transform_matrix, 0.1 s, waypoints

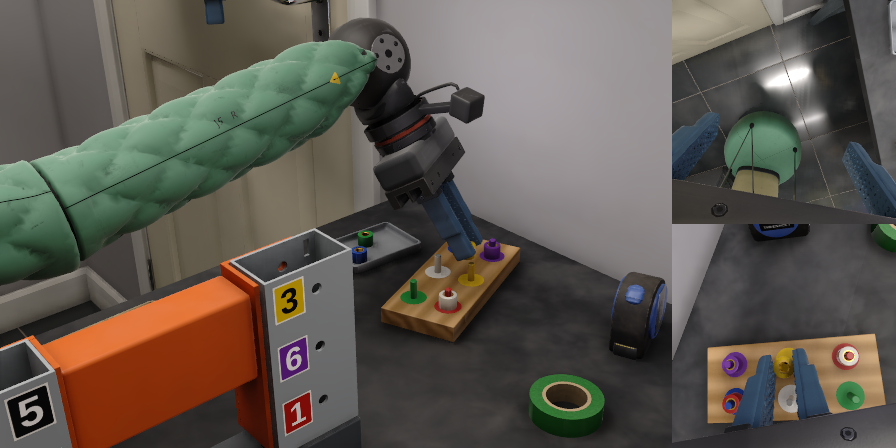R 889 -312 64, 44 -23 -86, -47 -88 0, 17. L 642 0 254, 0 0 -100, 0 -100 0, 110. Camera 706 -1126 507, 5 89 -45, 100 -8 -4
right matrix: 0.763 -0.469 0.444 0.889 -0.407 -0.883 -0.235 -0.312 0.502 -0.002 -0.865 0.064; gripper: 0.017
left matrix: 1.000 0.001 -0.002 0.642 0.001 -1.000 0.002 0.000 -0.002 -0.002 -1.000 0.254; gripper: 0.110

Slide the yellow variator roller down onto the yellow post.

right matrix: 0.762 -0.468 0.447 0.892 -0.408 -0.884 -0.230 -0.315 0.502 -0.007 -0.865 0.061; gripper: 0.000
left matrix: 1.000 0.001 -0.001 0.642 0.001 -1.000 0.001 0.001 -0.001 -0.001 -1.000 0.254
